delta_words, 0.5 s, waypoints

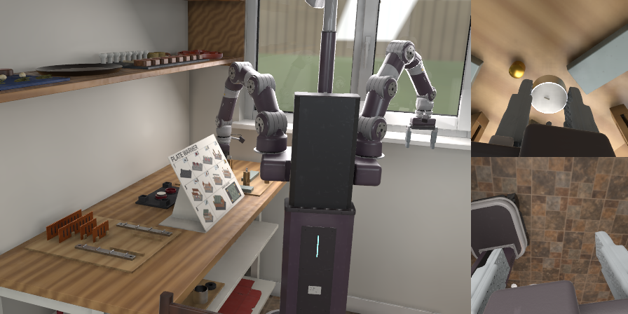R 808 482 2064, 0 100 0, 100 0 -10, 94. L -43 646 2216, 1 100 0, -10 0 100, 36. Base. Camera 717, 1 26 97, 100 -2 0

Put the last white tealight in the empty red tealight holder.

R left 1 tipaway 0 L left 155 up 4 near 110 ccw 7 close 8 B500500500
